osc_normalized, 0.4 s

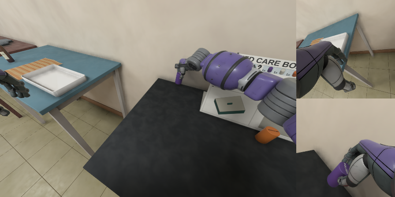R 781 -198 107, 30 -2 -95, 95 -3 30, 37, tips 15 19 124, 23 71 125, 6 71 125, -10 42 57. L 419 398 218, 0 0 -100, -99 -15 0, 60, tips 15 -9 124, 21 -84 126, 4 -84 126, -12 -85 121. Base. Head 0 42. Camera 191 0 440, 74 0 -67, 0 -100 0

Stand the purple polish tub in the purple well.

[-0.387, 0.190, 0.310, 0.000, 0.000, 0.000, 0.53, 0.000, 0.000, 0.000, 0.000, 0.000, 0.000, 0.000, 0.000, 0.000, 0.000, 0.008, -0.006, 0.000, 0.000, 0.000, 0.000, 0.000, 0.000, -0.26, 0.000, 0.000, 0.000, 0.000, 0.000, 0.000, 0.000, 0.000, 0.000, 0.000, 0.000, 0.000, 0.000, 0.000, 0.000, 0.000, 0.000]
